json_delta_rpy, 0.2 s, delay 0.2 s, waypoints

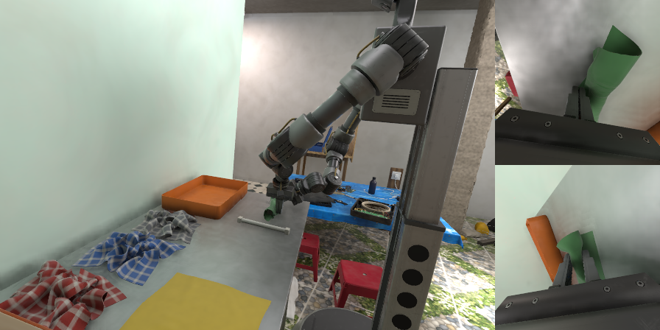R 442 -110 25, 83 3 -56, -56 -3 -83, 20. L 397 -5 16, 1 -22 -98, 100 3 0, 1. Base. Camera 143 1082 452, 35 -91 -21, -92 -38 8

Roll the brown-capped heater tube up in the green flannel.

{"right": {"position": {"x": 0.4, "y": 0.3, "z": 0.0}, "rotation": {"roll": 0.4, "pitch": 0.0, "yaw": -0.2}, "grip": 0.16}, "left": {"position": {"x": -1.2, "y": 0.5, "z": -1.8}, "rotation": {"roll": 0.2, "pitch": 0.5, "yaw": 0.1}, "grip": 0.05}}
